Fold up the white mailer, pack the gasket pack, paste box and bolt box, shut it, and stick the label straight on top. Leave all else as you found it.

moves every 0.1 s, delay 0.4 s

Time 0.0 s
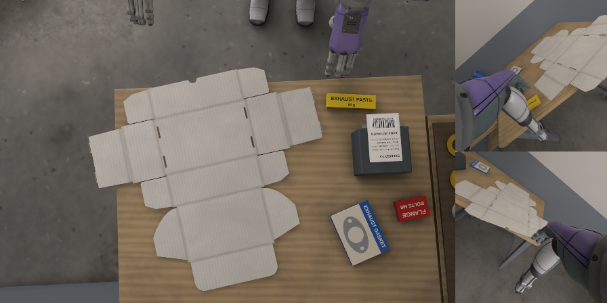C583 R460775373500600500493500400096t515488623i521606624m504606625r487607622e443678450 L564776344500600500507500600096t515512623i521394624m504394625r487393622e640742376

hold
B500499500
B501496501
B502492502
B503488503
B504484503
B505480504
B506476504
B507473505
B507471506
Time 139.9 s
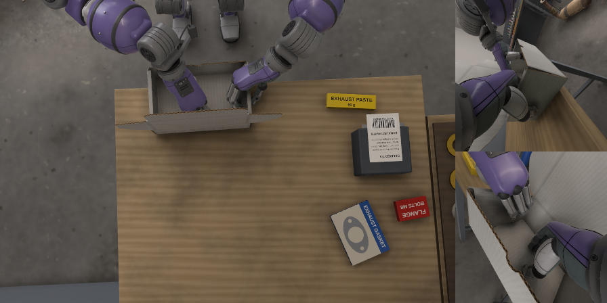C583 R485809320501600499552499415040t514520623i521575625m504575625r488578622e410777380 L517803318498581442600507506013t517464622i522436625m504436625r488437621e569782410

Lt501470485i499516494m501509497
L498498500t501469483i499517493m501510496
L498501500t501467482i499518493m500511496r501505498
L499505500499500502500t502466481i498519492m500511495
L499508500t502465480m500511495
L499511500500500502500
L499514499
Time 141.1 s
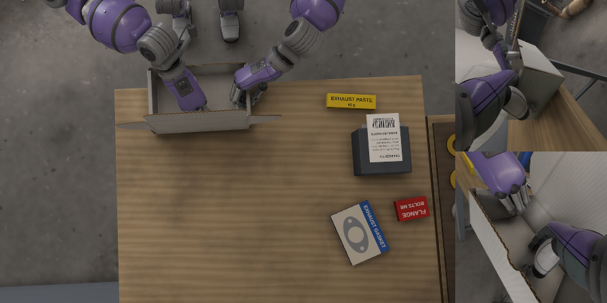C583 R485809320500600499552499415040t514521623i521576625m504577625r488578622e410777380 L517804318496580440599510506003t513460622i516443624m504441625r488440621e569782412

L499512498t506475488i504515494m501509496r500503499
L499513498t505481492i503512496m501507497r500502499
L499515498502500500500t504484494i498510496m500506497
L499516498t504487496i499508497m500505498r500501500
L499515499t504488497i499507498
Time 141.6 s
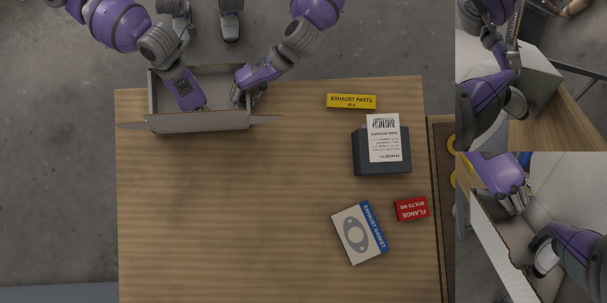C583 R485809320501600499552499415040t514522623i521576625m504577625r488578622e410777380 L517804318496579439599510506003t513460622i520442625m504441625r488439621e569782412

L499515499t504489496i500506498m501504499
L499516499t504489497i500505499m501503500
L499517499t504490497
L499519499i500504499
Lt505490497
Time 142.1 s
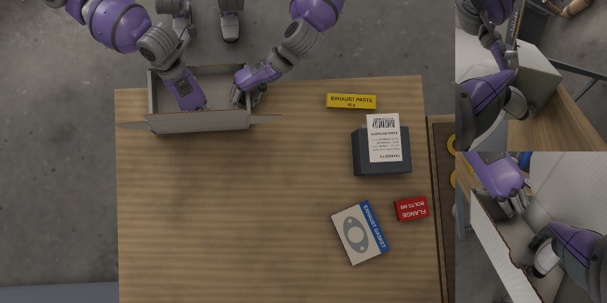C583 R485809320501600499552499415040t514521623i521576625m504577625r488578622e410777380 L517806318495580440599511506005t512462623i520443624m504442624r488439621e568782412

hold
Li500503499
hold
Lt504491498
hold
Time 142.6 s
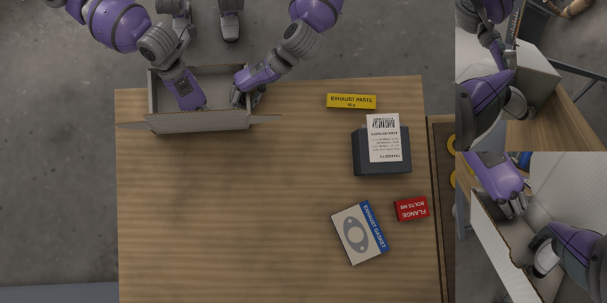C583 R485809320501600499552499415040t514521623i521576625m504577625r488578622e410777380 L517807317495581441599511507006t511463623i521444625m505442625r488440621e568782412

R499507501 Lt503493498i500502499m500501499
R499492501t501495501i500501500 L500513498t501497499i500501500
R499473501t501494501i500502500m500501500r500501500 L500510498t500500499i500499500m500499500r500499500
R500457498t500496500i500502500m500502500r500502500 L500509498t500501500i500498500m500498500r500498500
R500454498t500503500i500497500m500498500r500497500 Lt500501500i500498500m500497501r500497500
R498458498499497501500t500509500i500491500m500491500r500491500 L500505499499500498500t500502500i500497500m500497500r500497500
R495463498497493503500t500512500i500488500m500489500r500488500e494481484 L501502499500500496500t501505500i500495500m500495500r500495500
R491475497495488504500t500510500i500490500m500489500r500489500 L500498499500500495500t502506500i500494500m500495500r500497500
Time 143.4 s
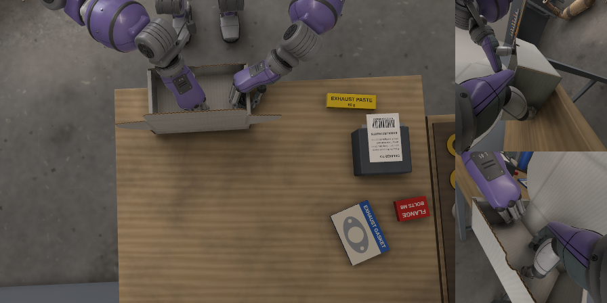C583 R484799320500600499552499415047t515516624i521578625m504578625r488579622e410775377 L517807317495581442599510507008t511465623i521443625m505442625r488439621e568782411

R489489497494485505500t500503500i500498500m499500500r500495500 L500495500500500495500t503504501i500495501
R488497497493483505500t500498500i500499500m500499500
R488497497492483505500t500499500r500499500
R488497497493483505500t501505499i500496499m500497500 Lt501500500
R488497497493483505500t500501500i500498500m500499500
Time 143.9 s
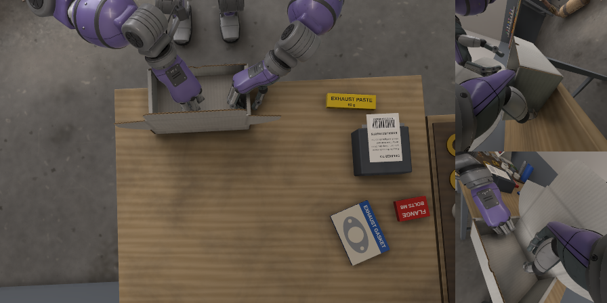C583 R481783319496600492564497424023t515528624i521566625m504567625r488566622e406767371 L517806317500581442600504507021t513471624i521436625m505435625r488434621e568782410

R487498497493484505500t500502500
R487498497492484505500t500507498i500496499m500498499
R487499497492484505500t500499500i500501500m500500501
R486500498491483505500t500505499i500497499m500498500 L500500500
R485502499491483503500t500497502i500502501
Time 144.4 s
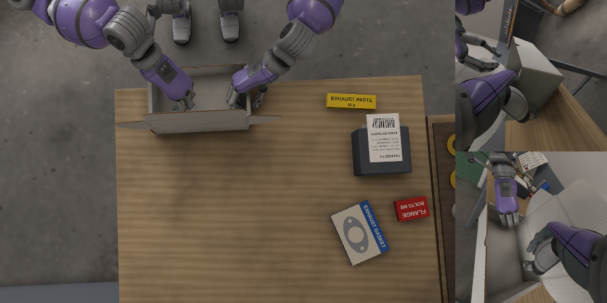C583 R474781316491597476585495448022t515528624i521564625m504566625r488565622e397762372 L517805317501581442600504507022t515471624i521435626m505435625r488434621e568781410

R485504499490484502500t500501500i500499500
R485505499490484502500t501507498i500496499m500497499
R485506500490484502500t500498500i500501500m500500501
R484506499490484502500m500500501
R485509499490485501500
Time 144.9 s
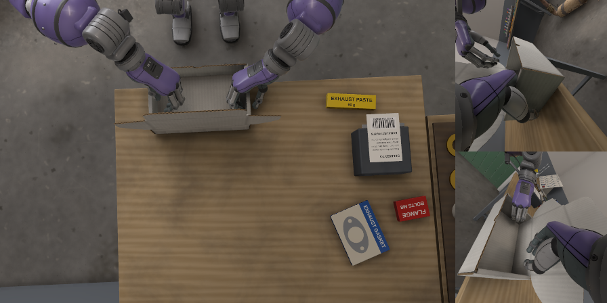C583 R467781315494590458597495476018t515531624i521563625m504565625r488565622e387759377 L517805317501581442600504507022t515471624i521435626m505435625r488434621e568781410

R489524499493489501500
R493540500496493501500
R497551500498497501500
R499551500499499500500
R500532500
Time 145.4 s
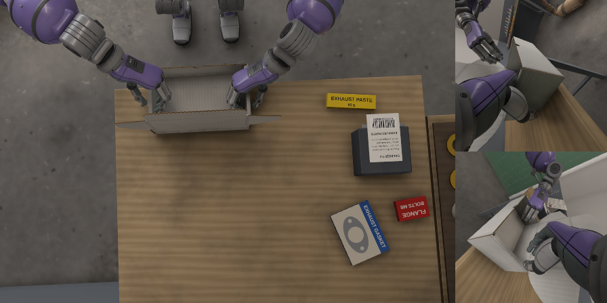C583 R460786314505582443600496503020t515529624i521564625m504564626r488565622e378756385 L517805317501581442600504507022t515471624i521435626m505435625r488434621e568781410

hold
hold
Rt500502500i500499500m500496499r500497500 Lt500498500i500504500m499503500r500502500
Rt500504500i500497500m500494499r500495500 Lt500495500i500506500m499505500r500504500
Rr500495500 Li500506500m500505500
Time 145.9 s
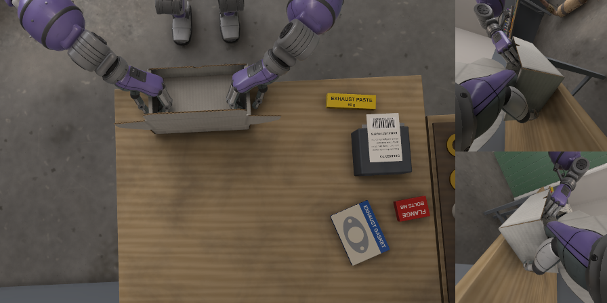C583 R459805313507581441600496507020t515529624i521564625m504564626r488565622e379762389 L517805317501581442600504507022t515471624i521435626m505435625r488434621e568781410

Rt500503500i500496500m500495500r500495500 Lt500496500i500506500m500505500r500504500
Rt500503500i500496500m500495500r500495500 Lt500496500i500506500m500505500r500504500
Rt500503500i500496500m500501500r500495500 Lt500496500i500501499m500505500r500504500
Rt500503500i500496500r500499500 Lt500496500i500500499m500500499r500504500
Rt500503500i500496500 L501501500500500499500t500499500i500504499m500501499r500506500
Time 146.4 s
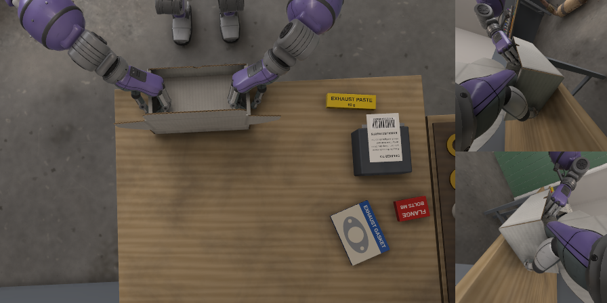C583 R459805314507581441600496506012t515533624i521561625m504559625r488559622e379762389 L517805317501581442600504507012t515467624i521441626m504440625r488438621e568781410

Rt500499500i500497500 Lt501494497i500508498m500503498r500501500
R500501500t500505499i500498499m500497500r500497499 Lt502488495i499512497m501506498r500502499
Rt501511496i500494497m500495498 L501501500500500500500t502483494i499512496m501506498r501503499
Rt502516494i500491496m500494498r500496498
L501500500
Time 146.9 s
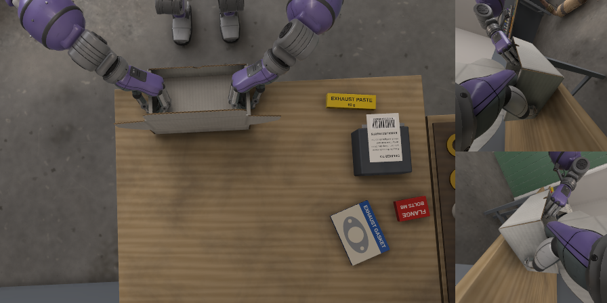C583 R459805314507581441600496507008t515535624i521557626m504560625r487558622e379762389 L517805317501581442600503507007t515464624i521443626m504442625r487442622e568781409

Ri499491497 Lr500503499
Rt501514495 Lt502485494
Rr501497499
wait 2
B506502500
B518504501
B531508501
B543511501
Lr500504498 B552513501
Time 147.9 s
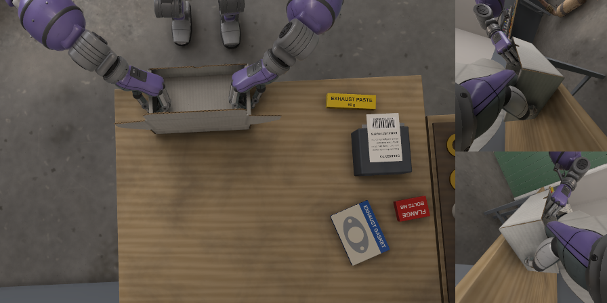C583 R460805314507581441600496507005t515537623i521557625m504557625r488558622e380762388 L517805317501581442600503506005t515463624i521444626m504443625r487443622e569781409

B559514502
B563516502
B564516502
B561516502
B558514502
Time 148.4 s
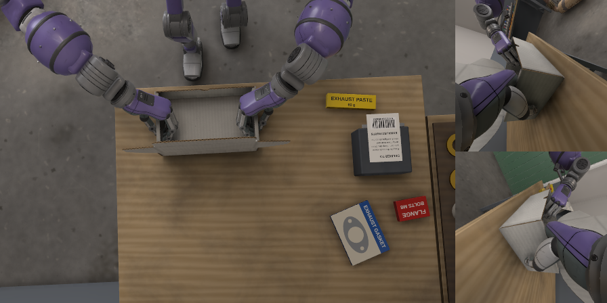C583 R466805294507581441600496507005t515537623i521557625m504558625r488558622e387762365 L523805298501581441600503507005t515464624i521444626m504443625r487443622e575781387

B549512502
Lm500503499 B541510501
B529508501
B516504501
hold
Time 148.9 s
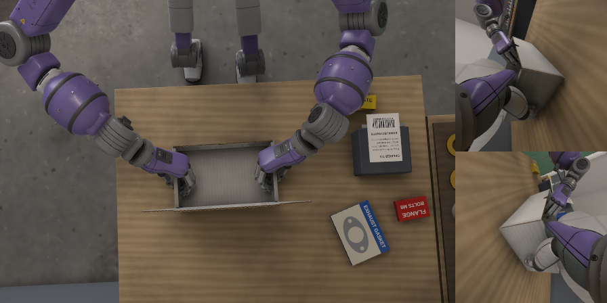C583 R477805262508581442600496508005t515537623i521557625m504558625r488558622e396762334 L534805266502581442600503507005t515464624i521445626m505443625r487443621e585781357

hold
hold
hold
hold
hold
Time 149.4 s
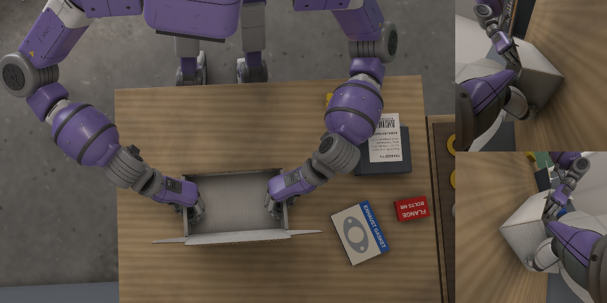C583 R481805251508581442600496508005t515537623i521557625m504558625r488558622e399762325 L538805255502581442600503508005t515464624i521445626m504443625r487443621e588781349

hold
R498500489 L498500489500500500500
R497500479 L496500477
R495500473500501500500 L495500471500501500500
R495500473 L496500472
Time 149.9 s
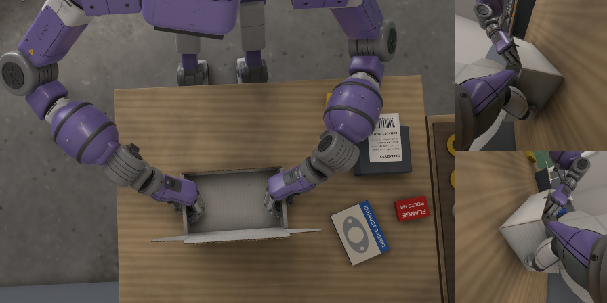C583 R480805252508581442600496508005t515537623i521557625m504558625r488558622e399762325 L538805256502581442600503508005t515464624i521445626m504443625r487443621e588781349

R496500473 L496500473
R496500476500501500500t501511497i500493498r500498499 L496500475t501488496i499508497m500502499r501503499
R497500484t500504499i500498499m500499499r500499500 L497500483500500500500t500496499i500503499m500501500r500501500
Rt500499500i500501500m500501500r500501500 Lt500501500i500499500m500499500r500499500
Rt500499500i500502500m500502500r500502500 Lt500501500i500499500r500499500
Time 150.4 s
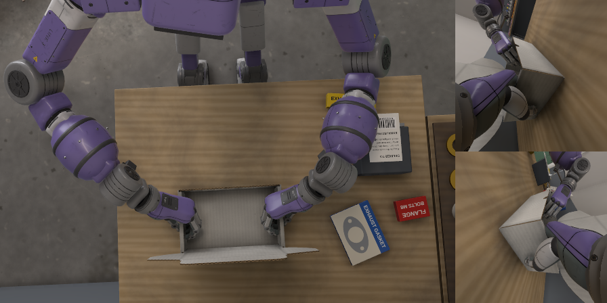C583 R479805239507581442600496507005t515537623i521557625m504557625r488558622e404761319 L536805243501581442600503507005t515464624i521445626m504443625r487443621e583779337

Rt500498500i500502500m500502500r500502500 Lt500502500i500498500m500498500r500498500
Rt500498500i500502500m500502500r500503500 Lt500502500i500498500m500497500r500497500
Rt500494500i500506500m500506500r500507500 Lt500505500i500493500m500494500r500494500
Rt500493500i500507500m500507500r500508500 Lt500508500i500489499m500492500r500491500
Rt500494500 Lt500506500i500491499m500493500
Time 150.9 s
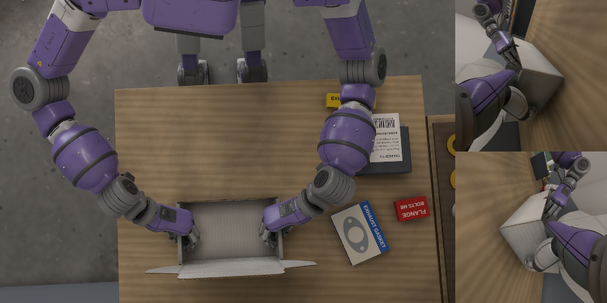C583 R478805235507581442600496507009t515535624i521559625m504559625r487560622e406761317 L535805238501581442600503506009t515466624i521443626m504442625r487442622e581778333

Rt500496500 Li500495500
Li500499500
Ri500501500
R500496500t500497500i500503500m501503500r500502500 L500496500t500503500i500498500m500497500r500497500
R500478503t500496500i500504500r500503500 L500477503t500508500i500492500m500492500r500492500
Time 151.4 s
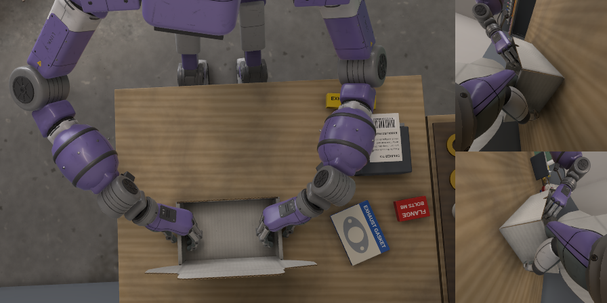C583 R478805235507581442600496507024t515527624i521566625m503567625r487568622e406761317 L535805238501581442600503507027t515474624i521432625m504433625r487432622e581778333

R499458506i500503500 L501457506t500513500i500487500m500487500r500487500
R497449508502501500500m500501500 L506449508502499501500t500517500i500484500m500484500r501486500
R494452507505502500500 L514455507505498501500t500518500i500483500m500482500r500483500
R489468503510505500500 L528475501510495502500t501519500i500482500m500482500r500482500e511486490
R484484499515507499500 L541492496515492503500t501518500i499483500m500482500r500484500e510486491
R481493496517508499500 L550501494517491503500t501518497i500483497m500482498r500484498
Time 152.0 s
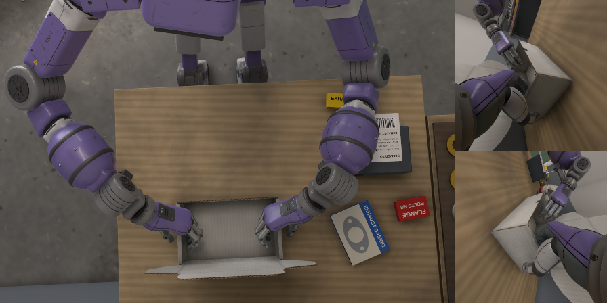C583 R478793237507581442600496506032t515523624i521570625m504570625r487571622e402756316 L535793240502581442600503507046t514483624i521423625m504423625r487422622e585775331

R481495496517508499500 L549503495517491503500t500517494i500484494m500483495r500482495
R481495496517508499500 L549503495517491503500i500489495
R480494496517508499500 L549503495517491503500i500492495
R480495496518508500500 L549503494517491503500t501502499
R480495496518509499500 L548505494517491503500t500501500
